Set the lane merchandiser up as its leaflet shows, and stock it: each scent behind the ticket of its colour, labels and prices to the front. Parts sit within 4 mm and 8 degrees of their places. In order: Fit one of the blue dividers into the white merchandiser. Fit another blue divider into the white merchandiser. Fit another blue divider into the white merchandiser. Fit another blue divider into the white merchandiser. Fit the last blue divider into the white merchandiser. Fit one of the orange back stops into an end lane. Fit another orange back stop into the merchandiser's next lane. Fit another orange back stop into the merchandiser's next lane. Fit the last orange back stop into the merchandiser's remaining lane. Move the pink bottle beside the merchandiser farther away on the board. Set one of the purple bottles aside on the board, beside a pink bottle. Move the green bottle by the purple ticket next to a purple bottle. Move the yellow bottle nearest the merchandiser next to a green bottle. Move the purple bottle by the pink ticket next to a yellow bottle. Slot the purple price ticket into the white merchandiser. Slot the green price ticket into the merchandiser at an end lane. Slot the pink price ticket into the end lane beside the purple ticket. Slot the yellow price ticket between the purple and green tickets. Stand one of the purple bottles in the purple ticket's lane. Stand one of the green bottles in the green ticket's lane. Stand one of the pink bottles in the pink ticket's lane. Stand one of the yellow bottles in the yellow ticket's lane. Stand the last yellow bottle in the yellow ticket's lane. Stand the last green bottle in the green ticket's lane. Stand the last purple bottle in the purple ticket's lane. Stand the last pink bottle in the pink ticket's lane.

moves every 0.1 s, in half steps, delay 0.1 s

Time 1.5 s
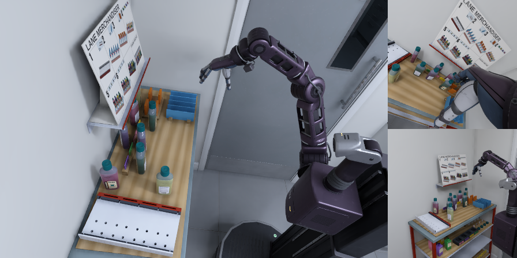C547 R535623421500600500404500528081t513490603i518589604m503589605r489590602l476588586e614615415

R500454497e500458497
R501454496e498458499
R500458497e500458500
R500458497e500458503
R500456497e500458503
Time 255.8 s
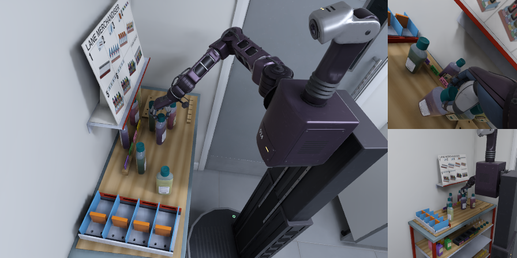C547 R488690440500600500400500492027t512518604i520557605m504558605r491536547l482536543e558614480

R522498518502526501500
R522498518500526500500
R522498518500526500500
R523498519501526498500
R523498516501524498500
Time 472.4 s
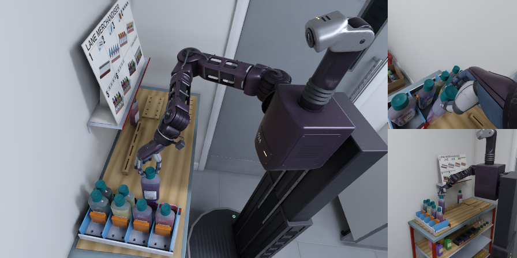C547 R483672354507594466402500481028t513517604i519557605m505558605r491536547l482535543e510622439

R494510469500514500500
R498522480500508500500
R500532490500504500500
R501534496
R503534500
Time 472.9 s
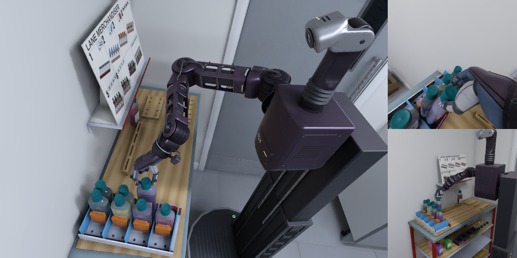C547 R481677349504594466401501490028t513517604i519557605m505558605r491536547l482535543e509628433

R504534498e503516497
R504528498
R503516497
R504508498t500515496
hold
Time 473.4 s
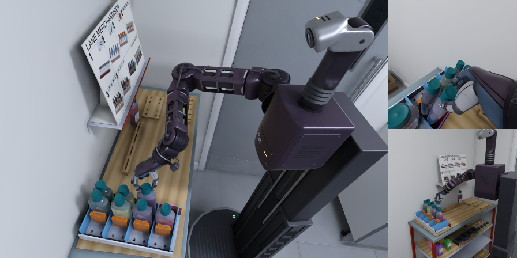C547 R481685349504594466401501490028t513517604i519557605m505558605r491536547l482535543e509631433

hold
hold
R501498496502502501500
R501500493503504503500
R502500491505504504500
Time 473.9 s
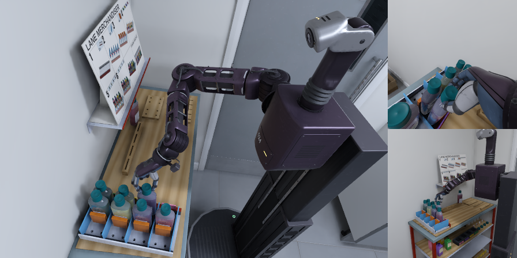C547 R481685349503594466400500491028t512517604i519557605m505558605r491536547l482535543e509632432

R502500491505504504500
R501500493505504504500
R502500494503504503500
hold
R503498497
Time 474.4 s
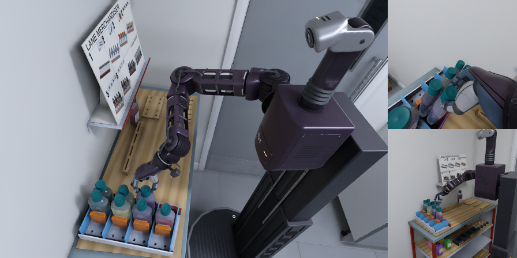C547 R481686347500595469400498494028t512517604i519557605m505558605r491536547l482535543e508632429

hold
Rt502516497
hold
hold
hold
R504498498
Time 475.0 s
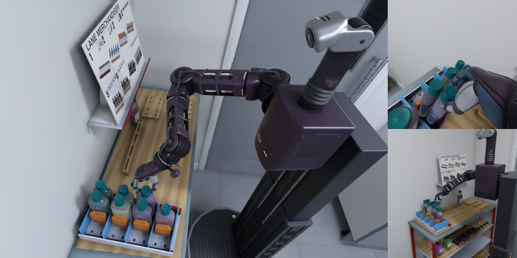C547 R481686347500595469400498494028t512517604i519557605m505558605r491536547l482535543e508632429

hold
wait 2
R503500497
R504502498501502498500
R504506498
R504510498
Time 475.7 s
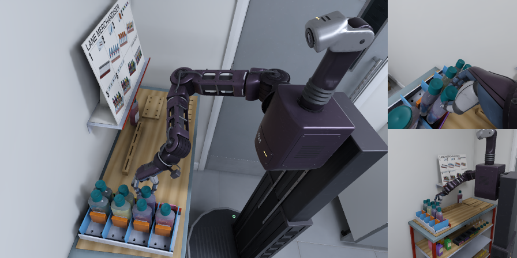C547 R481687347500595470400499495028t512517604i519557605m505558605r491536547l482535543e508633429

R503512500
R503512500
R501510498
R503506497
R503504497
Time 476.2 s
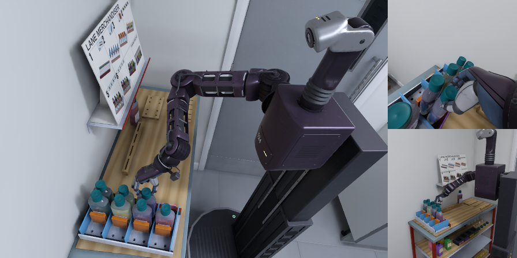C547 R481690347500595470400499495028t512517605i519557605m505558605r491536547l482535543e509635428

R504502498
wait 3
R503502497t501508499i500497500m500496499
Rt500499500i500499500m500499500
Rt500498500i500502500m500502500
Rt500496500i500504500m500504500
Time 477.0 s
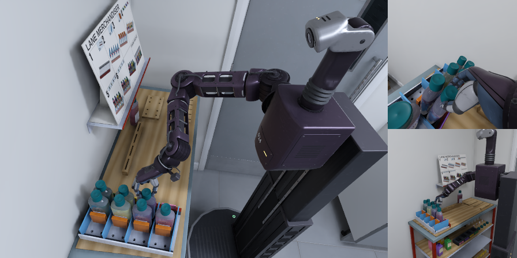C547 R481691347500595470400498495030t513516605i520558606m505559605r491536547l482535543e509635428

Rt500491500i500512500m500512500r500500501l500500501
Ri500512500m500512500r500497503l500500503
R501498498t500495500i500508500m500508500r500498505l500499503
Rr500499503l501498505
Rr500500502
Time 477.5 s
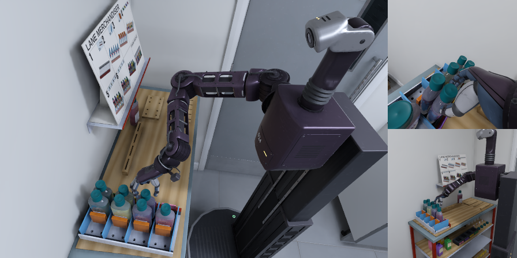C547 R481691347500595470400499495051t512507605i520570606m505571605r492533551l482534546e509636428

Rr500500502l500500502
Rl500500502
Rr500500502
Rr500500502
hold
Rr500500502
R503496497t500497500i500503500m500503500r500500501
R501490498
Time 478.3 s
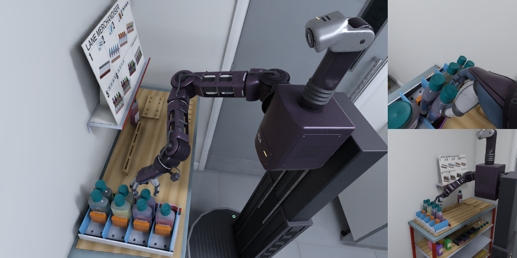C547 R481691348500595470400499495051t512508605i520571606m505571605r492533555l482533550e509635428

R503478500t500498500m500502500e496482502
R504464501e493472505
R504456511503498503500
R503454528506494502500
R502462551512488502500
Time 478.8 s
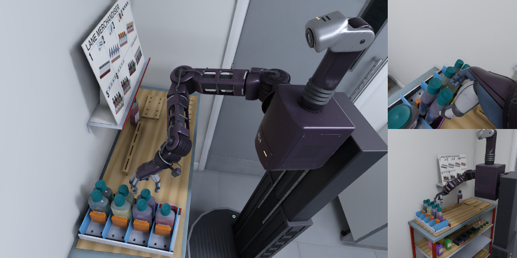C547 R481683350499596471400498494056t512505605i520573606m505574605r492533555l482533550e508629432

R503480572516480506500
R502496585521476507500e529466571
R503502591522476508500e535466571
R501504589522476508500e540472567
R503504588522476508500e545476565
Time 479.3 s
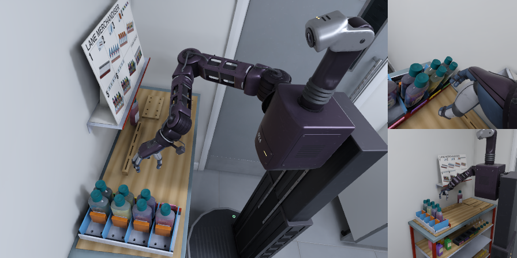C547 R481680371498599487403495475056t512505605i520573606m505574605r492533555l482533550e516620450

R503504588522476508500e549476564
R507502589521476507500e554478560
R506500590521476507500
R503502591522476508500
R501504587524478509500
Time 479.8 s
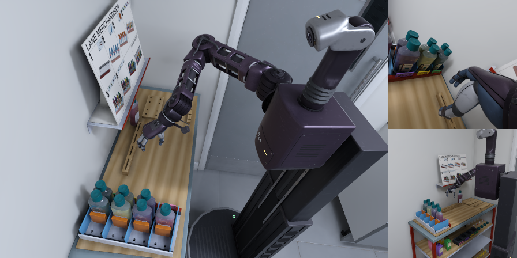C547 R482681397492600505412495453056t512505605i520573606m505574605r492533555l482533550e531615466

R501504587524478509500
R501506584524480512500
R499508580524482515500
R497506573524482518500
R493504565525484520500
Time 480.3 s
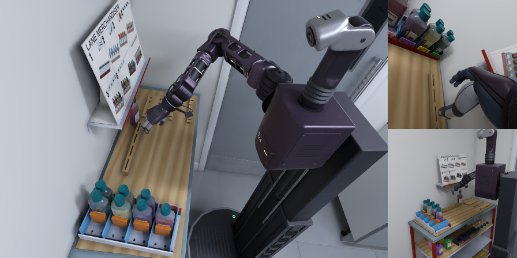C547 R481682420478595523423498436056t512505605i520573606m505574605r492533555l482533550e546614475

R491506560523488522500
R490508556523490522500
R488510552522490523500
R486510548522492523500
R486510548524492525500
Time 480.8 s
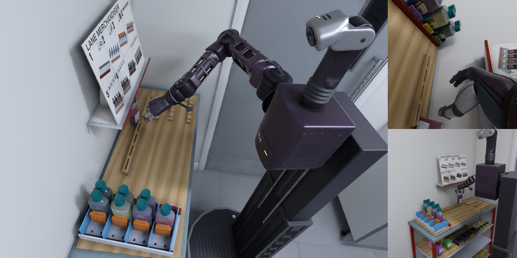C547 R478684436456581538431497427056t512505605i520573606m505574605r492533555l482533550e554616479

R488510549524490525500
R489510548522490523500
R489512548521490525500
R482512553521490525500
R471514557522490523500
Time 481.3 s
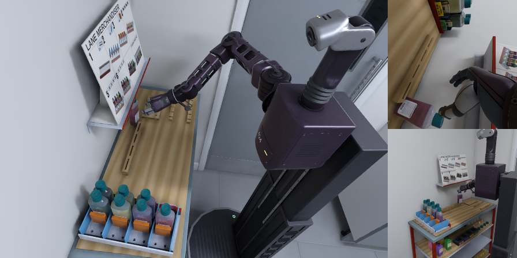C547 R473686451436560548439498421056t512505605i520573606m505574605r492533555l482533550e558619480

R460518558519492518500e478510492
R447520552511496512500
R443518544
R451516534502500501500
R463512526
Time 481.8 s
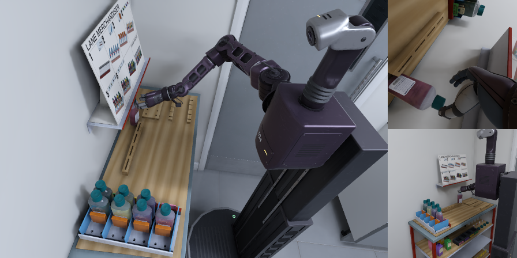C547 R461691465428547551442500418056t512505605i520573606m505574605r492533555l482533550e550623476

R472510521
R477510515
R478510511
R482510509
R486508507
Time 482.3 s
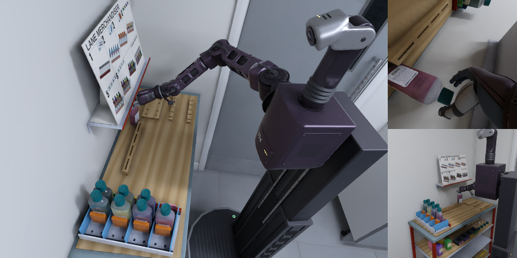C547 R453694470428547551443500418056t512505605i520573606m505574605r492533555l482533550e545626473

R492504504
R497500500
hold
hold
hold
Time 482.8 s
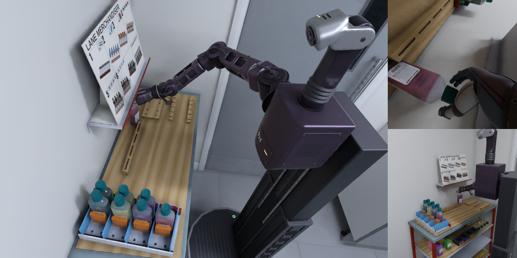C547 R451695472428547551442500418056t512505605i520573606m505574605r492533555l482533550e544627473

Rt500504500i500496500m500495500
hold
Rt500504500i500496500m500495500
Rt500504500i500496500m500495500
Rt500504500i500496500m500495500
Rt500504500i500495500m500495500
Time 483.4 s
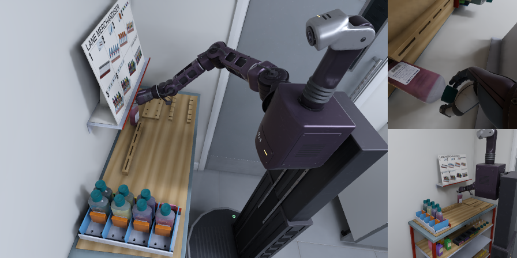C547 R451695472428547551442500418043t512511605i520567606m505566605r492533555l482533550e544627473

Rt500504500i500495500m500495500
Rt500504500i500494500m500495500
Rt500504500i500494500m500495500
Rt500505500i500494500m500495500
Rt500505500i500494500m500494500
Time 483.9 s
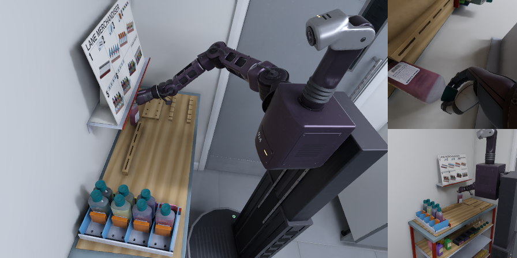C547 R451695472428547551442500418031t513516605i520559606m505559606r492533555l482533550e544627473

Rt500504499i500498499m500498499
Rt501511498i499495499m500496498r500501498l500500498
Rt501518496i499493498m500494497r500500497
Ri499492498m500493497l501500498
Rt501518496i499490498m500491497r500500498l501500498
Rr500500498
Rr500500498l500500498
Rr500500498l500500498
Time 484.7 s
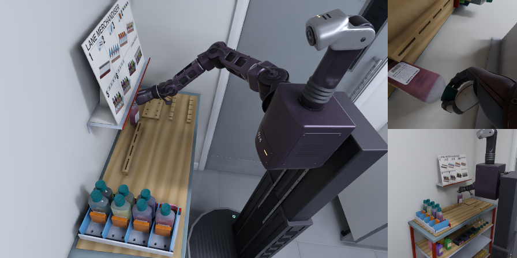C547 R451695472428547551442500418028t513517605i520558606m505558605r492534551l482533546e544627473

hold
R501494496r500500498l500500498
R501490496
R501486498
R502482501r500501498l500501499
R500474503
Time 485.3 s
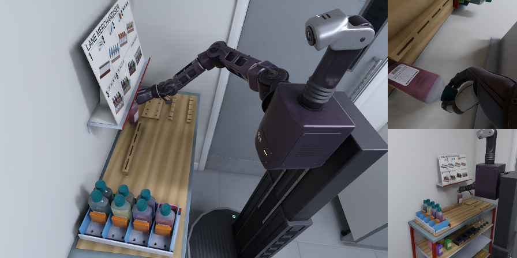C547 R451694472428547551442500418028t513517605i520558606m505558605r492534549l482533544e545626473

R504468511
R512466526
R530472527500502500500
R552484512
R568490499500504500500r500501499l500501499
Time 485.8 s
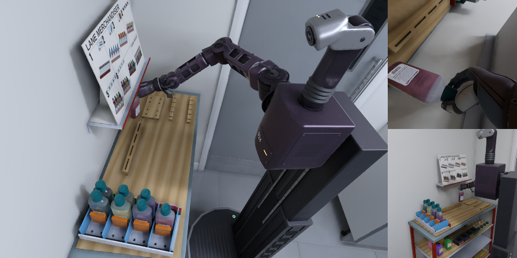C547 R455687477428547551442500419028t513517605i520558606m505558605r492534548l482534543e552622477

R572494492500504500500
R570496485500506500500
R566498474500508500500
R556498461499510502500
R549500447500510500500
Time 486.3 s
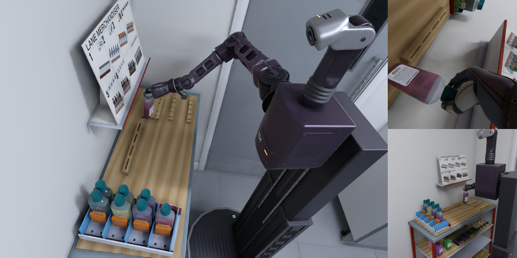C547 R473687474431547555437499422028t513517605i520558606m505558605r492535547l482535542e564618481

R541502441500512500500
R537502443500514500500
R533504447500512500500
R528504453501510498500
R522506464502508501500
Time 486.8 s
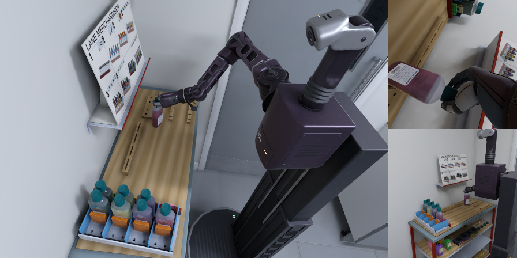C547 R484688460438547562429499430028t513517605i520558606m505558605r492535547l482535542e563619481

R516512474
R508516484500502500500
R503516490
R501514496
R500510497e487502497
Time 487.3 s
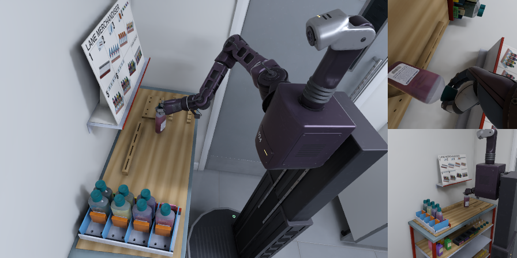C547 R487691456440547565427499432028t513517605i520558606m505558605r492535547l482535542e560622480

R500506497
hold
hold
R501498498
hold
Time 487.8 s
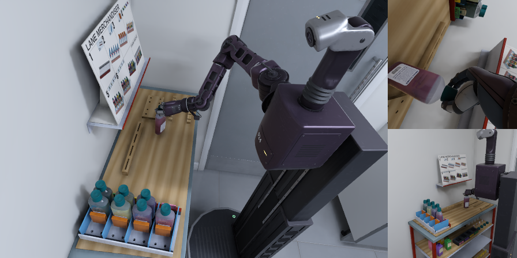C547 R486693456440547564427499432028t513517605i520558606m505558605r492535547l482535542e558622479

hold
hold
R500498497
hold
hold
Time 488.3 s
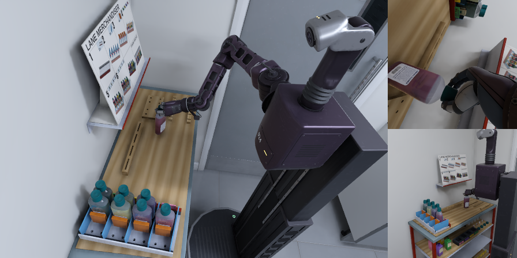C547 R486693456440547564427499432028t513517605i520558606m505558605r492535547l482535542e558622479

hold
R501500498498500499500
R501502498497500497500
R500504497498500496500
R500506497498500496500
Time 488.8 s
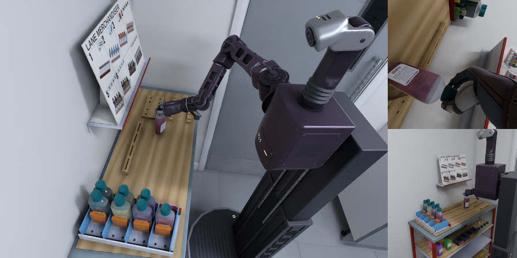C547 R486694456440549564427499432028t513517605i520558606m505558605r492535547l482535542e558622479

R500506497
hold
R503500497
R503500497
hold
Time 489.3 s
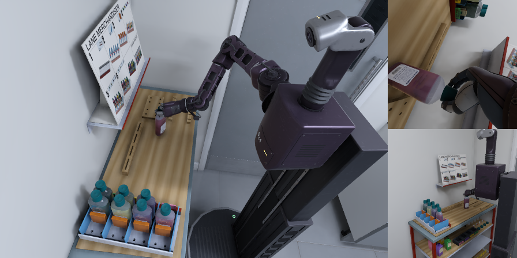C547 R486695456441550563427500432028t513517605i520558606m505558605r492535547l482535542e558622479

hold
Rt501514497i499493498m500494498r500501500
Rt500505499i500498499m500498499
Rt500499500i500501500m500501500r500499500
Rt500497500i500503500m500503500r500499500
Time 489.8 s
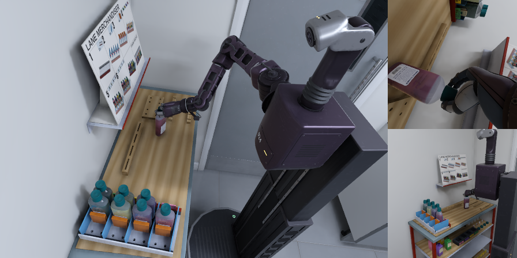C547 R486695456441550563427500432030t513516605i520559606m506558605r492536547l482535542e558623479

Rt500495500i500505500m500505500
Rt500486499i500517499m500516499r500499503l500499503
Rt500490500i500513500m500513500l500499502
Rr500499506l501498505
Rt499499500i500501500l500499502
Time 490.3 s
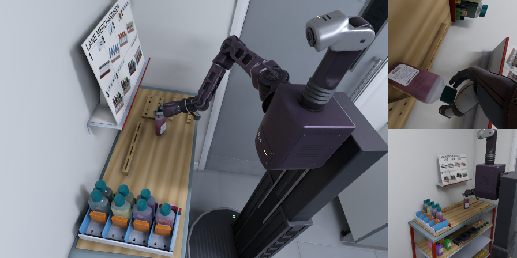C547 R486695456441550563427500432056t513505604i520574605m506573605r492534549l482534544e558622479

Rl501498503
Rr500500502l500499502
Rl500500501
Rr500500502l500500501
Rl500500502
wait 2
R500498497498500499500
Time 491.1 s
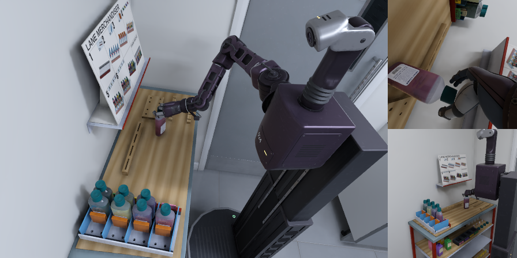C547 R486695456441550563427500432056t512505604i520574605m506574605r492534555l482532550e558622479

R498496499495502496500
R500492497492502494500
R501490496491502492500
R503486497486502489500
R501484498483502486500
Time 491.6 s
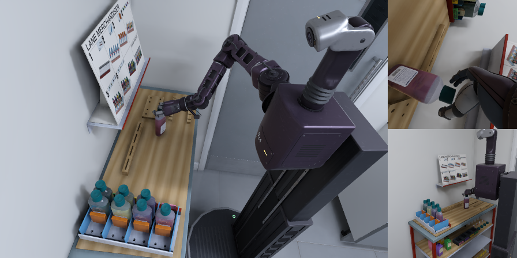C547 R487694455445557561426500433056t512505604i520574605m506574605r492534555l482532550e561620480

R500482497480502483500
R500482497477504481500
R498486499475504480500
R496492502475504480500
R495494503475504480500
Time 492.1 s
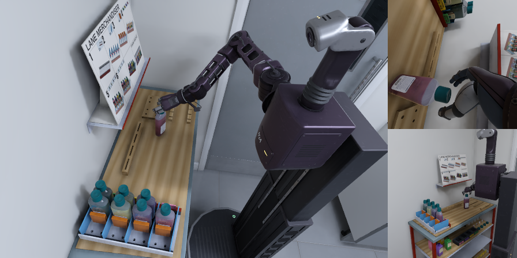C547 R487691455458576549424499435056t512505604i520574605m506574605r492534555l482532550e566617482

R493496505475504480500
R493496505475504480500
R495496503474504478500
R495496503474504478500
R495496503475502480500
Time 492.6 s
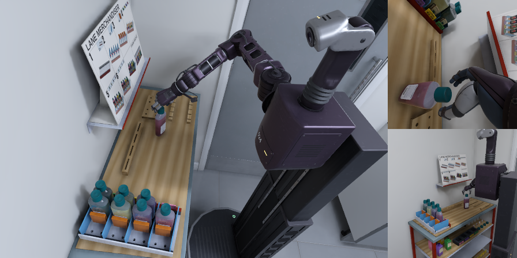C547 R486690456476592530421499438056t512505604i520574605m506574605r492534555l482532550e566616482

R496498502477500478500
R496500502478494479500
R497502500480486481500
R498502499484480482500
R500502497484478482500
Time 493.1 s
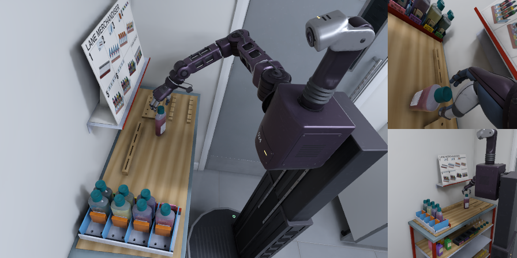C547 R485690457493599511425502434056t512505604i520574605m506574605r492534555l482532550e561616481

R500504497484478482500
R500504497486478483500
R498504496484478484500
R497504497487482487500
R498506499489484488500
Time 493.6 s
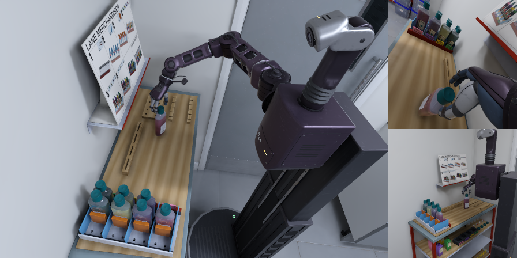C547 R485692457507600496440501420056t512505604i520574605m506574605r492534555l482532550e552619478

R500508500492488491500
R500510500494490492500
R501510498495492493500e475504487
R500508497497494495500
R500504497498494496500
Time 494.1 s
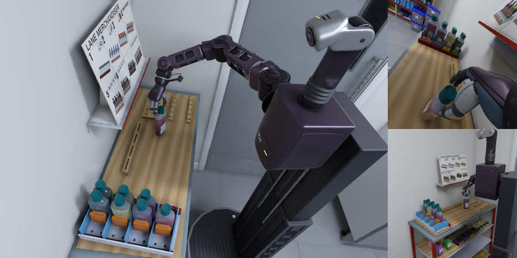C547 R485694457516598491449500414056t512505604i520574605m506574605r492534555l482532550e545621474

R501504498498496496500
hold
hold
hold
R504498495t500505500i500496500m500495500
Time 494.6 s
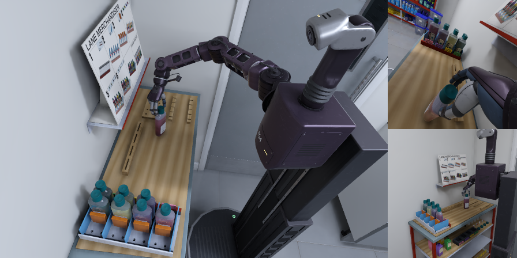C547 R485695457518598490451500413056t512505604i520574605m506574605r492534555l482532550e543622473

R506500492
Rt500505500i500495500m500495500
Rt500505500i500495500m500495500
Rt500504500i500495500m500495500
R500498497t500504500i500495500m500495500
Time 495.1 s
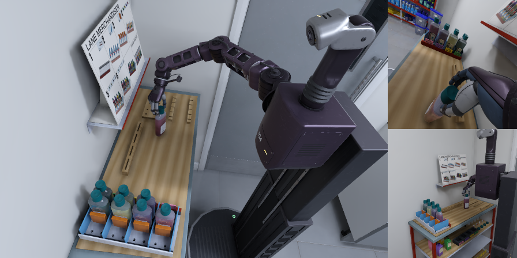C547 R485695456518598490451500413042t512512604i520567605m506566605r492534555l482532550e544621474

Rt500504500i500495500m500495500
Rt500504500i500495500m500495500
Rt500504500i500494500m500495500
Rt500504500i500494500m500495500
Rt500499500i500494500m500495500
